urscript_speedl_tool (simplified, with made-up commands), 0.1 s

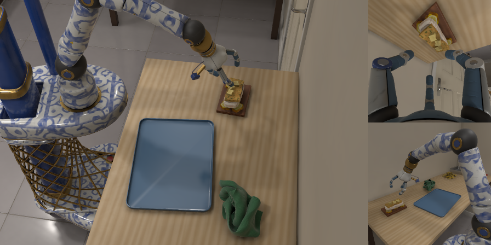R 117 1107 1141, 46 87 17, -17 -11 98, 73, tips 0 -45 147, 39 22 147, -39 22 147. Base. Camera 1274, -2 77 64, 100 3 0

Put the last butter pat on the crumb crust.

speedl(in_tool([0.062, 0.029, -0.129, 0.58, -0.05, -0.14]), a=5)
rq_move(121)
set_thumb([0.000, 0.000, 0.000])
set_index([0.000, 0.000, 0.000])
set_middle([0.000, 0.000, 0.000])
set_base([0.000, 0.000, 0.00])
